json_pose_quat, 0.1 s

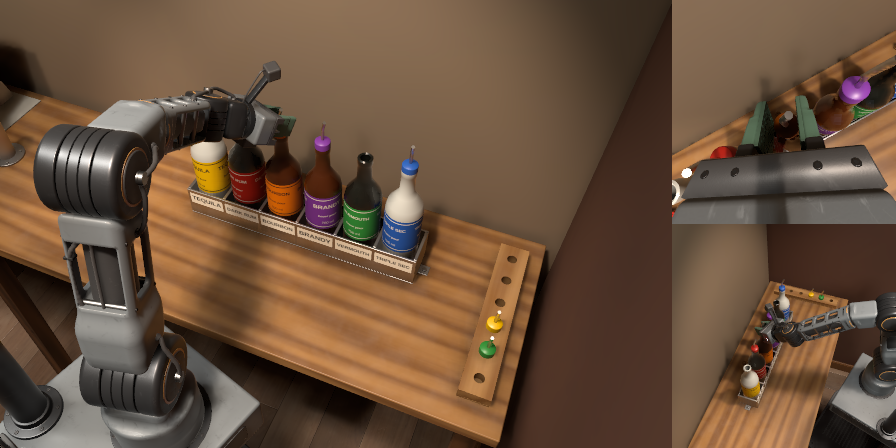R 546 165 1117, 83 -8 -54, -10 -99 -1, 28. Camera -84 -461 1844, 52 40 -76, 62 -78 1
{"arm": {"position": [0.546, 0.165, 1.117], "rotation": [0.021, 0.878, -0.048, 0.477], "gripper": 0.028}}

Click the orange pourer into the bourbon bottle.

{"arm": {"position": [0.547, 0.165, 1.120], "rotation": [0.024, 0.884, -0.047, 0.464], "gripper": 0.016}}
